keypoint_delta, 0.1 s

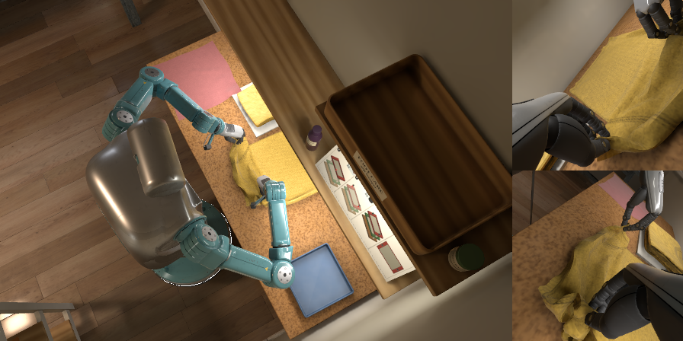R 26 1652 426, 8 97 -24, -30 25 92, 0, tips 15 41 123, 21 56 126, 5 56 125. L -96 1647 653, 0 100 0, -99 0 -15, 0, tips 17 -44 122, 24 -56 125, 4 -53 124. Base. Camera 1698, -1 95 30, 100 1 0

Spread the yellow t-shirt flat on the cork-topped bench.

R500500500503497491497502508t500493502i501502500m499503501 L500500500t502478489i496518492m500504497
